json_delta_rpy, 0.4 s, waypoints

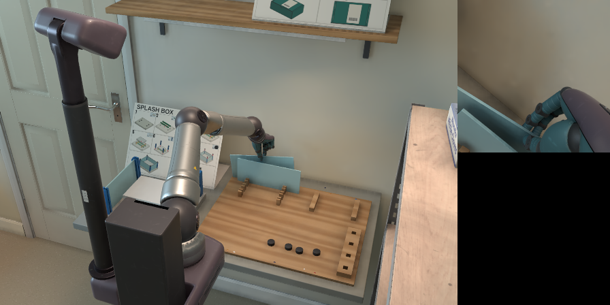R 806 -6 135, 6 -12 -99, 100 4 5, 0, tips 15 40 124, 24 54 126, 6 55 125, -10 40 60, -21 40 55. Base. Camera -816 -474 1202, 80 30 -53, 35 -94 -1

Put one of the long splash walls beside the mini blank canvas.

{"arm": {"position": {"x": -0.2, "y": 0.2, "z": 20.4}, "thumb": {"thumb_x": 2.0, "thumb_y": 15.5, "thumb_z": -6.0}, "index": {"index_x": -2.7, "index_y": -8.5, "index_z": -3.6}, "middle": {"middle_x": -1.0, "middle_y": -6.0, "middle_z": -3.0}, "ring": {"ring_x": 0.0, "ring_y": 0.9, "ring_z": -3.1}, "little": {"little_x": -0.4, "little_y": 1.0, "little_z": -2.6}}}
